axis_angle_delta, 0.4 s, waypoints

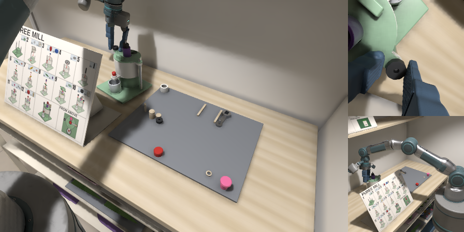R 687 332 159, -5 16 -99, -35 92 17, 30. Base. Camera 113 -322 546, 64 36 -68, 54 -84 6

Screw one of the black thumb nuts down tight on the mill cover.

position: -0.7 -0.7 0.0; rotation: 0.00 0.00 1.00 38.0
base: 0.0 0.0 0.0
